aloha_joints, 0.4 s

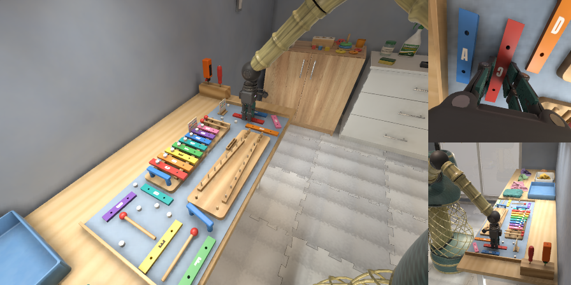R joints 125 31 6 88 -36 -41 -1, 787 -477 30, -1 0 -100, -12 99 0, 25. Torso joints 592. Base. Camera 371 293 581, 50 -58 -64, -78 -62 -5
[2.190, 0.545, 0.096, 1.534, -0.624, -0.709, -0.023, 0.23, 0.592, 0.000, 0.000, 0.000]

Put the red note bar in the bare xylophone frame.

[2.195, 0.547, 0.100, 1.537, -0.629, -0.715, -0.018, 0.16, 0.592, 0.000, 0.000, 0.000]
